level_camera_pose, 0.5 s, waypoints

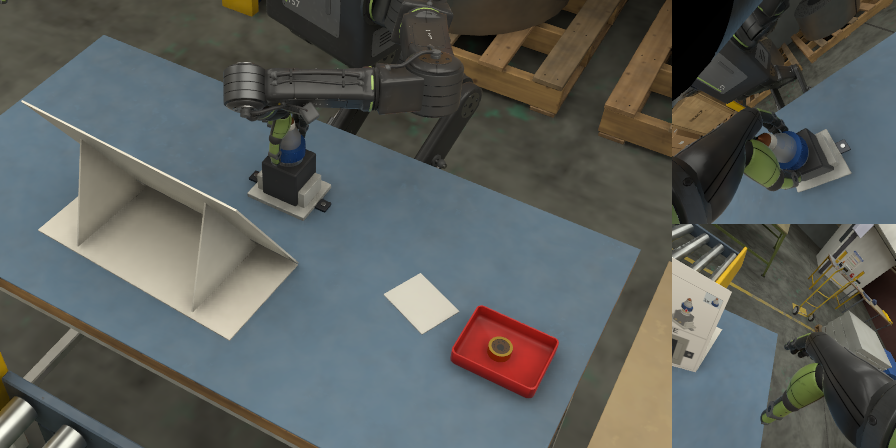R -491 878 1356, 0 100 0, -70 0 -71, 96, tips 15 -12 123, 21 106 124, 4 106 125, -13 107 122, -28 104 102. L -60 1093 1199, 0 100 0, -43 0 -90, 63, tips 15 -8 124, 24 -86 125, 7 -86 125, -10 -41 61, -22 -39 56. Base. Camera 2069, 2 73 68, 100 -2 0
R377719589500600500430500429096t500500500i500500500m500500500r500500500l500500500 L485773550500600500457500410063t500500500i500500500m500500500r500500500l500500500 B500500500

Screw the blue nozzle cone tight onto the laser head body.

L485773549500600500553500415064m500499500r500500504l500500503
